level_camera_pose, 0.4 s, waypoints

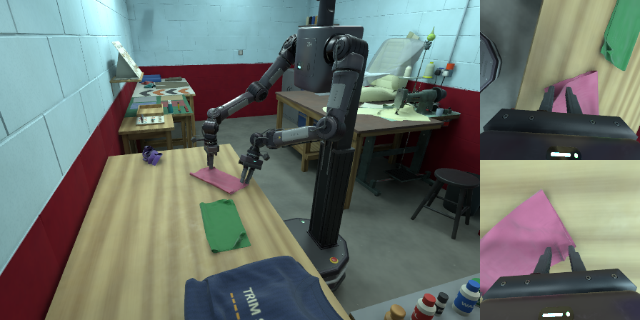R -162 632 1294, -6 100 -7, -33 4 94, 33. L 23 638 1130, -31 88 -35, -78 -45 -44, 22. Base. Camera 1463, 0 42 91, 100 0 0
R459658573494600493467504594033 L506660532469588465422455456022 B500500500

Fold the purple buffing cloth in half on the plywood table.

R458651577494600493467504594033 L511653537472591469416461462022
